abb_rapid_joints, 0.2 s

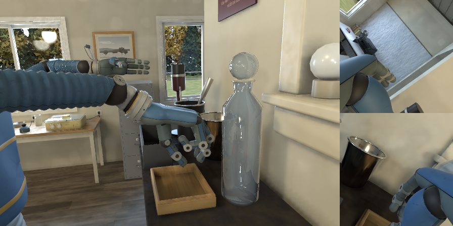R joints 112 49 67 92 60 47 -120, 883 -341 100, 28 0 -96, 96 0 28, 28, tips 27 48 198, 42 102 200, 11 102 200, -18 65 106. L joints 147 70 45 126 23 40 -5, 746 321 392, 71 -70 -9, -70 -71 0, 154, tips 26 17 196, 37 -167 199, 7 -168 200, -22 -169 194. Torso joints 431. Camera 721 -974 389, 16 96 -22, 98 -17 -4
T_ROB_R: MoveAbsJ [112.1,48.9,67.3,92.1,59.8,47.0,-120.2], vmax, fine, tool0;
T_ROB_R: g_MoveTo 28.2;
T_ROB_R: Set_thumb [26.5,48.0,197.7];
T_ROB_R: Set_index [41.6,101.9,199.8];
T_ROB_R: Set_middle [10.9,102.3,199.7];
T_ROB_R: Set_ring [-18.4,65.0,106.3];
T_ROB_L: MoveAbsJ [147.2,69.8,44.8,125.6,23.4,40.5,-5.0], vmax, fine, tool0;
T_ROB_L: g_MoveTo 153.6;
T_ROB_L: Set_thumb [26.4,17.3,196.4];
T_ROB_L: Set_index [37.1,-167.0,198.5];
T_ROB_L: Set_middle [7.0,-167.6,199.6];
T_ROB_L: Set_ring [-22.1,-168.6,193.6];
Set_torso [430.8];

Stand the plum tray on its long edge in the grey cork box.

T_ROB_R: MoveAbsJ [110.7,45.7,66.8,86.2,65.7,46.3,-125.1], vmax, fine, tool0;
T_ROB_R: g_MoveTo 27.9;
T_ROB_R: Set_thumb [26.7,47.8,197.8];
T_ROB_R: Set_index [41.5,101.6,199.4];
T_ROB_R: Set_middle [10.9,102.4,199.3];
T_ROB_R: Set_ring [-18.4,65.0,106.2];
T_ROB_L: MoveAbsJ [147.2,69.7,44.8,125.5,23.3,40.4,-5.0], vmax, fine, tool0;
